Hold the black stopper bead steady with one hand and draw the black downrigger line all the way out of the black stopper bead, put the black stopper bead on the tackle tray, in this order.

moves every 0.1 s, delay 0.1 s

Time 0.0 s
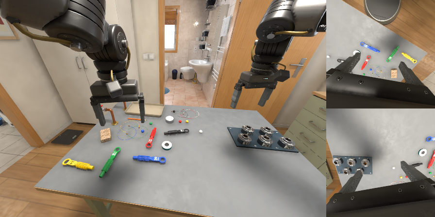C531 R580558351500600500401500488110e602491293 L466558325500600500401500488110e430473265 E493531

hold
E490507
E465523
E435542
E416554
E419552
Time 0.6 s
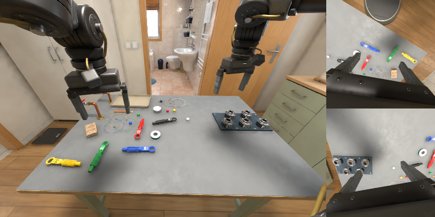C537 R558556364500600500404500471110e590489310 L450556320500600500404500472110e425471255 E483537

E443537
hold
hold
hold
hold
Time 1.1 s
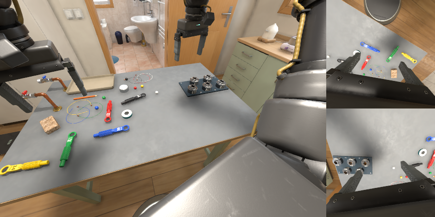C546 R523553376500600500414500449110e567486332 L429552307500600500414500449110e421468238 E469546

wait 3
B504500506
B511500518
B519501531
R496501502 L496502502 B527501544
R495501502 B534502554
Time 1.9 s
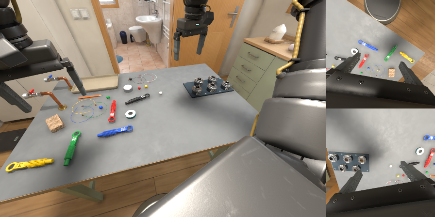C546 R523552377499600500414500448110e566486333 L429552307500600500414500448110e420468238 E469546

L497501500 B540502563
B544503569
B546503574
R498500500 B546503575
B547503575
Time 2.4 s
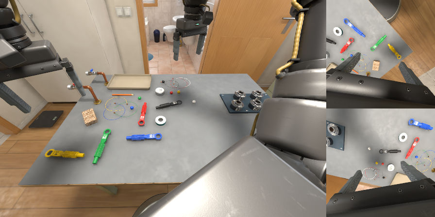C546 R522553377500600500414500448110e566486332 L429553307500600500414500448110e421467237 E469546

B545503572
B540503564
B534502555
B528502544
B521501533
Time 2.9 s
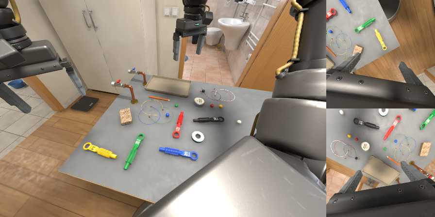C546 R522553377500600500414500448110e567485332 L429553307500600500414500448110e421467237 E469546

R503499498 L502499499 B513501520
hold
L503498499
hold
hold
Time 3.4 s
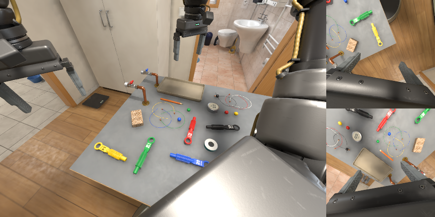C546 R523553376500600500414500449110e567486332 L429553307500600500414500449110e421468237 E469546

R499500501
hold
hold
hold
R507505501500497500460e505499498
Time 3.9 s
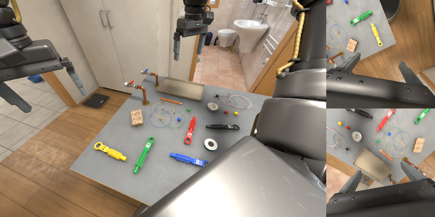C546 R523553377500600500414500448110e567486332 L429552307500600500414500448110e421467237 E469546

R514511504500493500460e510499495
R525518507500488500460e517499494
R534524508500485500460e524505497
R539527509500483500460
R541529510500482500469
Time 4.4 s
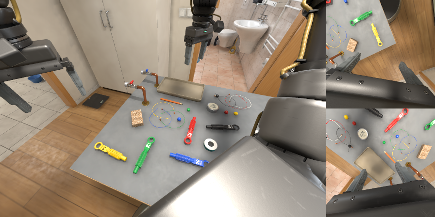C546 R533560379500600500424500435073e574486331 L429552307500600500414500448110e421468238 E469546

R541530511500481500500
R542530511501481500500
R541529510501481500500
R541529510500482500500
R539531510500482500500
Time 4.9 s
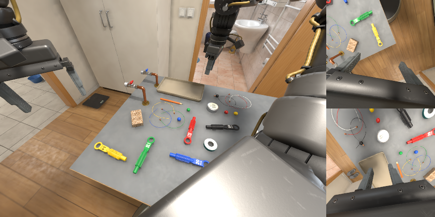C546 R555576385499600500450500413042e588495332 L429552307500600500414500448110e421468237 E469546

R536534509501482499500
R533537508501484499500
R530540507500487500500
R526541507500490500500
R522539506501491499500
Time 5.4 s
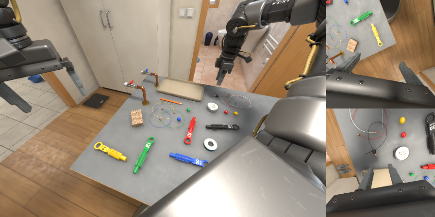C546 R574595389499600499479499402042e598506335 L429552307500600500414500448110e421468237 E469546

R516531504501493499500
R510521502501495500500
R505509501
R502503500500499500500
hold
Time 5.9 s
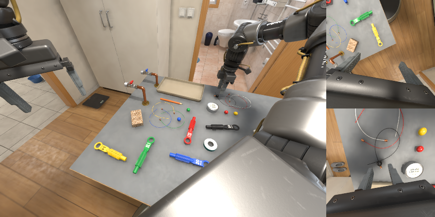C546 R581609391500600500490500401042e601514337 L429552307500600500414500448110e421468237 E469546

hold
R500507501500497500494
R500516503500493500500
R500523503500493500500
R500525502500494500500
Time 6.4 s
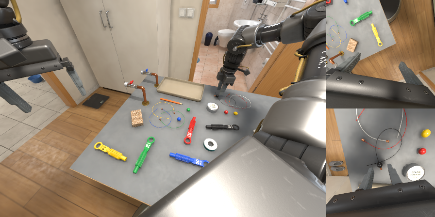C546 R582613392500600500495500400036e600515339 L429552307500600500414500449110e421468238 E469546

R500520501
R500513500
hold
R500501500
hold
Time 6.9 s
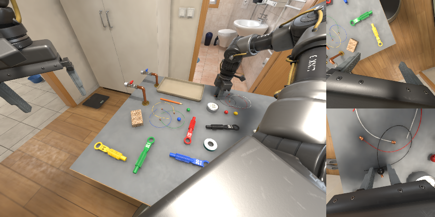C546 R582622393500600500501500400036e600520341 L429552307500600500414500448110e421468237 E469546

R500500500500500500464
hold
R500500500
hold
hold
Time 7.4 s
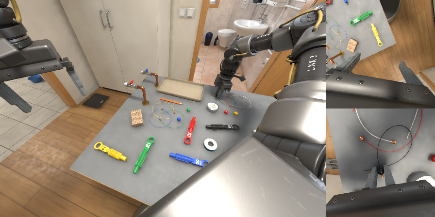C546 R582622393500600500501500400019e600520341 L429552307500600500414500448110e421468237 E469546

hold
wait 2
R500490500
R500479500
R499464499
R499453499
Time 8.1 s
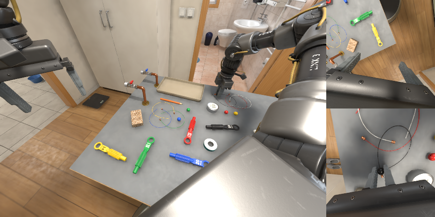C546 R582618393500600500501500400018e600518340 L429552307500600500414500448110e421467237 E469546

R499446499
R499446498
R494451496
R487458494
R476469488498499503500
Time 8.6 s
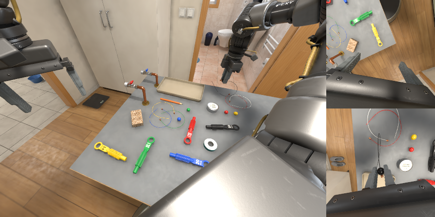C546 R581591392500600500501500400018e597503333 L429552307500600500414500448110e421468237 E469546

R466478482497498506500
R457488477497498507500
R452495474497498507500
R449498473496498508500
R448498473496498508500
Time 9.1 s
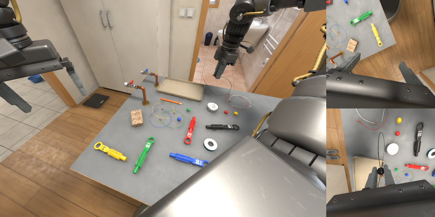C546 R562581382491600496504497400018e597498329 L429552307500600500414500448110e421468237 E469546

R448498473496498508500
R449498473496498508500 L501500500500500500460
R448498473496498509500 L506501504502498498460e489503502
R448498473496498509500 L514503509505495495460e478507504
R448497473496498508500 L522506516509491491460e472510505
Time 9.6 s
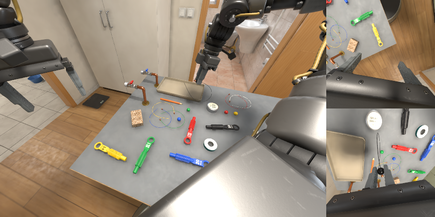C546 R534580368478597489508491401018e595499331 L430553308501600501415501448098e419468238 E469546

R447497473497498508500 L530508521512488488460e472511506
R448497473497498509500 L535508523513486486460e474513508
R448497472496498509500 L538508525514485485460e477514510
R448497473496498509500 L539508527515485484470e482514512
R448497474496498508500 L539507527515485484500
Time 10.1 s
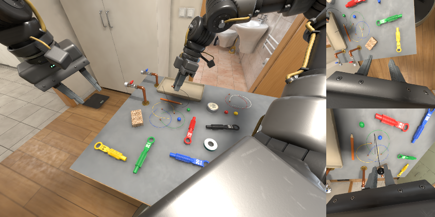C546 R507578353466592483513486402018e588500336 L446556318519595523432530434040e406474242 E469546

R449497473496498508500 L538507526515485484500
R453497475497499508500 L537509525515486485500
R463497480497499507500 L534515522512489488500
R474498487498499505500 L531521519508492492500
R486499494 L524520515505496495500
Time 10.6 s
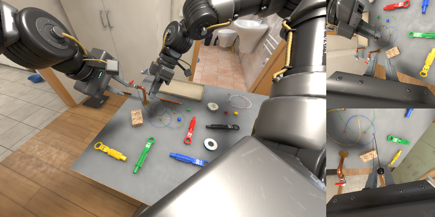C546 R483577340456586476518483403018e576499342 L465562332532579552461561431025e404481253 E469546

L517515510503498497500
L508507505e509503508
L502502501e506499502
L500500499e502499500
hold
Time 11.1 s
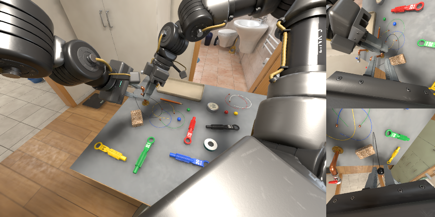C546 R479576339454585475519482403018e573500343 L473568337534575557468566433025e409485260 E469546

hold
hold
hold
hold
hold
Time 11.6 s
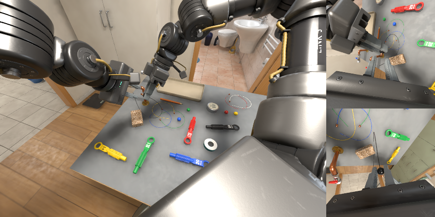C546 R479577339454585475519482403018e573500343 L473568337534575557467566433025e409485260 E469546

L502505504500499500494
L504511508
L505512508
L504509506
hold
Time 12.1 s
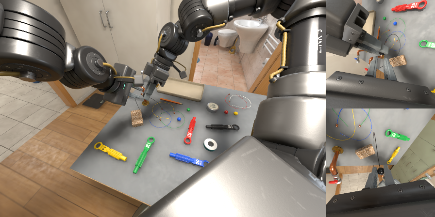C546 R479577339453585475519482403018e573500342 L474572339533575558468566432019e411487263 E469546

hold
L500500500500500500482
hold
hold
hold
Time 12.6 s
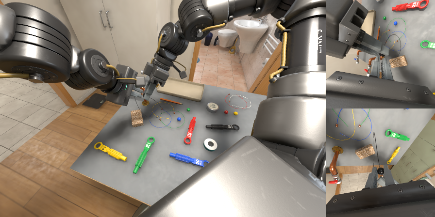C546 R479577339454585475519483403018e573500343 L475573340533575558468566432006e411488265 E469546

hold
hold
L494496499
L486492499
L475486498
L466482496
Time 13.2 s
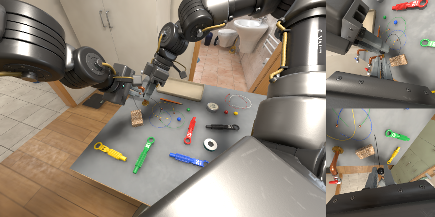C546 R479577339453585475519482403018e573500342 L472571340533575558468566432006e409488263 E469546

L459481495
L454482495
L451484495e469498472
L451485495e472499472
L451485495e473501473
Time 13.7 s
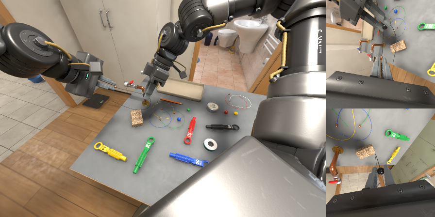C546 R479577339453585475519482403018e574500343 L450562338533575558468567432006e393486250 E469546

L451486495e475503474
L450485496
L450485495
R500500500 L450485495
L450486495e478511480
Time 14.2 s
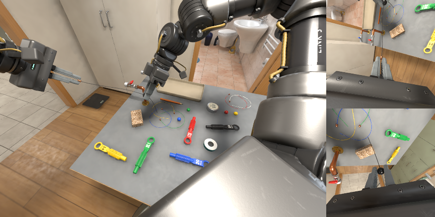C546 R479577339453585475519482403018e574500343 L424554335534575558468567432006e379488236 E469546

L451486495e481512483
L451486496
L455486496
L461488496
L470491497
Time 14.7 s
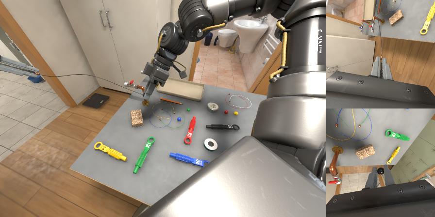C546 R479576339454585475519482403018e574500343 L398546332534575558468567432006e370492226 E469546

L480494498
L490498499
L497499500
hold
hold
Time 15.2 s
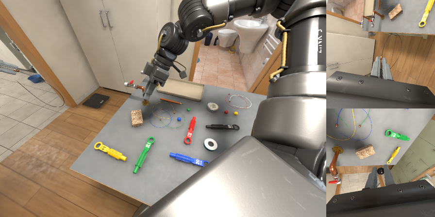C546 R479576339454585475519482403018e574500343 L388544331533575558468566432006e369493224 E469546

hold
hold
hold
hold
R506502506501500499500 L507507498497499499500
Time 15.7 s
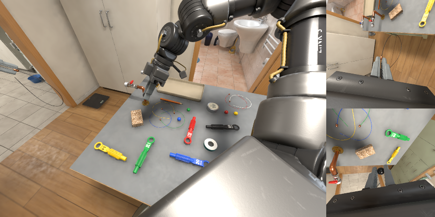C546 R479576339454585475519482403018e574500343 L388544332533575558468566432006e369493224 E469546

R514506513501500497500 L515514495494497497500
R524510523502500495500 L526523492490496495500
R531513530504499494500 L534530489487495493500
R535514535505499493500 L538534488485495492500
R537515537505499492500e505502500 L540536486484494491500
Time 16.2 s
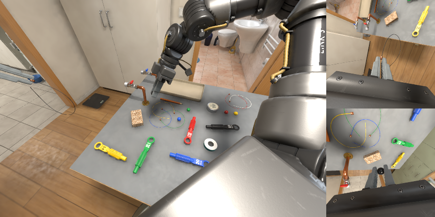C546 R488580348459588478519485403018e577500342 L398553328535580549477558422006e369494228 E469546

R537516537505499491500 L540536486483494491500
R537516537504500491500 L540537486483494492500
R538516537505500491500 L541536487484494492500e504511524
R538516537505499491500 L540535487484494491500e504513525
R538515537505499492500 L541535486484494491500
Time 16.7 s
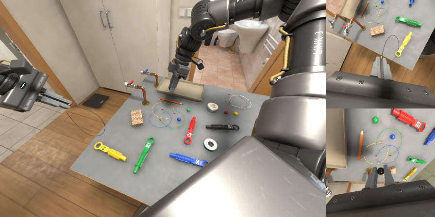C546 R508589367472595485518490402018e578501342 L420573321544585528494534406006e371499239 E469546

R537515537505499492500 L540535487484495491500
R537515537505499491500 L537535489484494492500
R537515538505500491500 L535536493485494492500
R537515538505500492500 L525538503490496494500
R538516537505499492500e494515511 L514540514495498497500
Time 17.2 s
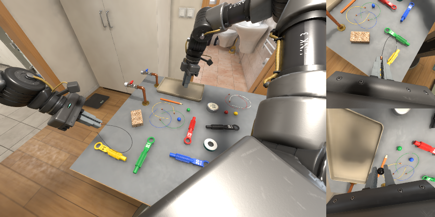C546 R528597387487599492519495402018e574502344 L440592315555583509508505400006e372511255 E469546

R534519534505499492500e494518512 L505541522498499499500
R529524529505499492500e491517512 L500542525
R519531520 L497538521
R509536510502500498500 L497531514
R504532503 L499522507
